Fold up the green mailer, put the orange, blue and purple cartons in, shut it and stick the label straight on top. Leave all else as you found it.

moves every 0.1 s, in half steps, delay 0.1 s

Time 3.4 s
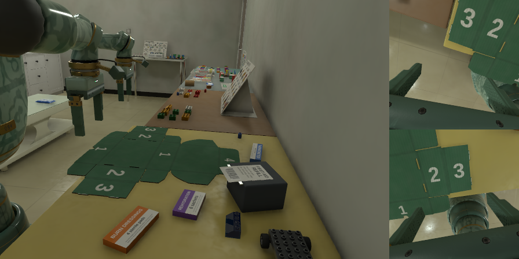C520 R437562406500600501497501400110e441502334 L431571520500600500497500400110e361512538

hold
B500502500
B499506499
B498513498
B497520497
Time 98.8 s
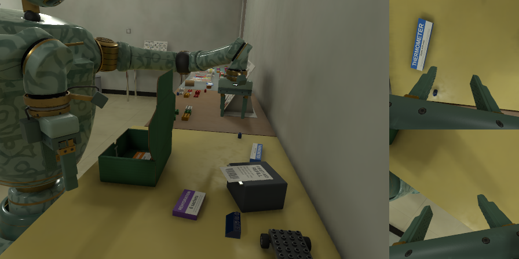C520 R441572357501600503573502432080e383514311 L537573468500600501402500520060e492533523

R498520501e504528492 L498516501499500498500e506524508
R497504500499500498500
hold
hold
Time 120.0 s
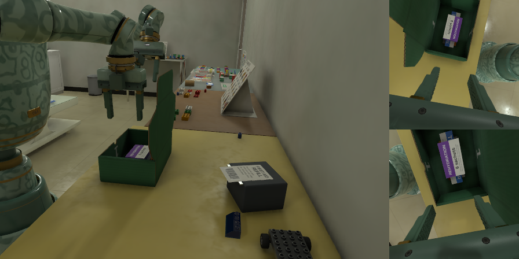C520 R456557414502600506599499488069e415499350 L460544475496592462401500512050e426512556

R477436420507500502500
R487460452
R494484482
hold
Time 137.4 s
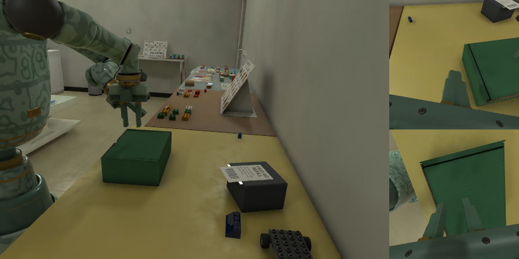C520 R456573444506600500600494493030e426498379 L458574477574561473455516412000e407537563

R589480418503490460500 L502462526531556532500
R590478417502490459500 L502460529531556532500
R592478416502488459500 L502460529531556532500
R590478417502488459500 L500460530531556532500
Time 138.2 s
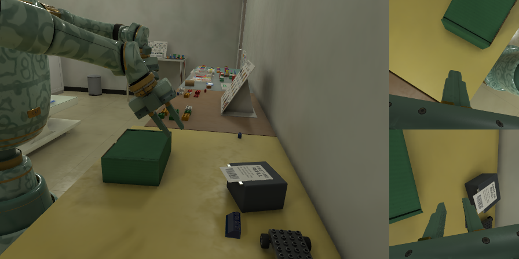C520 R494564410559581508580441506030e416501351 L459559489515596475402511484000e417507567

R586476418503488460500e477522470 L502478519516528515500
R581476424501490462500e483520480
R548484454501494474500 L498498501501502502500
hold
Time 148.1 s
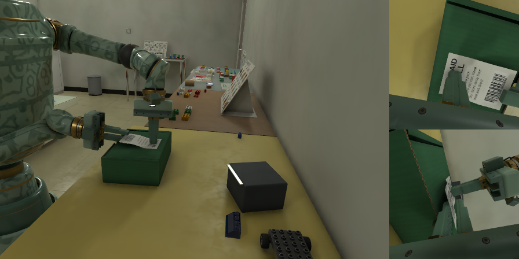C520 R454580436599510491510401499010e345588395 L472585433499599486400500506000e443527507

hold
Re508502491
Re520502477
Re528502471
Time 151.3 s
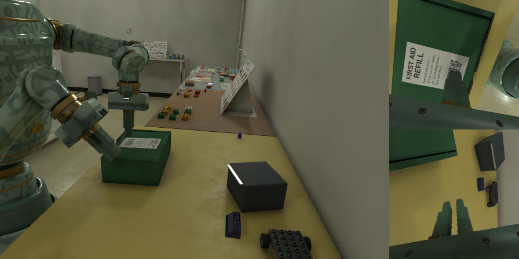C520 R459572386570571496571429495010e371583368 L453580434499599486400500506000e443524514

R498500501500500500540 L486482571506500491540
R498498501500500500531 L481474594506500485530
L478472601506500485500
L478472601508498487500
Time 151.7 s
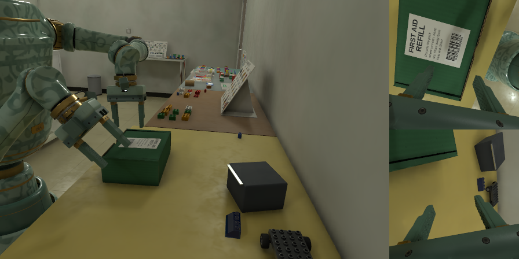C520 R459572386570571496571429495070e371583368 L450576449507599489401508507070e443520525

L480472603509498486500
L478474601509498486500
L478474604509500486500
L477472602508500487500
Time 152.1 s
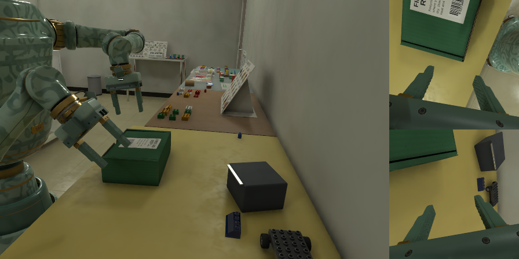C520 R459572386570571496571429495070e371583368 L446571470518598494402518506070e437513544

L479472598508498487500
L484482569507498492500
L492492533505500496500
hold
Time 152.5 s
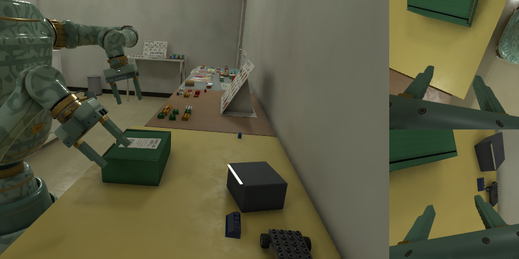C520 R459572386570571496571429495070e371583368 L443566487526597498404526506070e427509560

hold
hold
hold
hold
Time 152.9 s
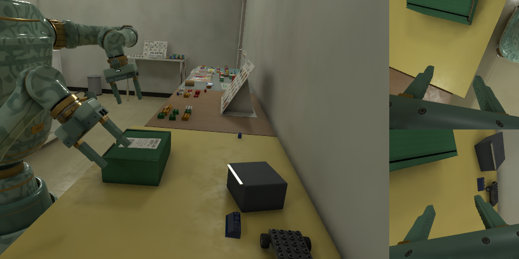C520 R459572386570571496571429495070e371583368 L443566488526597498404526507070e427509561

hold
hold
hold
hold
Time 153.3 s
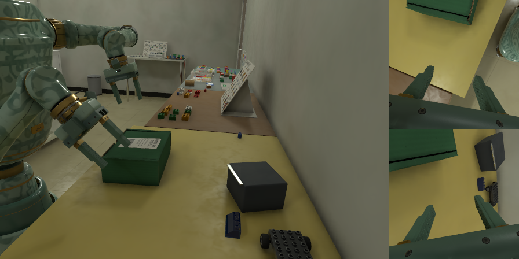C520 R459572386570571496571429495070e371583368 L443566488526597498404526507070e427509561

hold
hold
hold
hold
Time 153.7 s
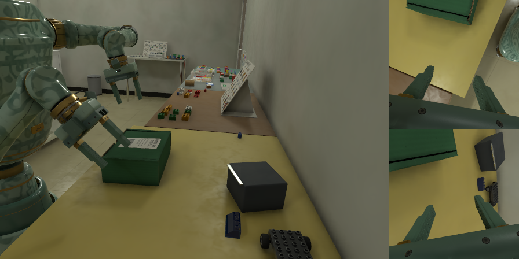C520 R459572386570571496571429495070e371583368 L443566488526597498404526507070e427509561

done
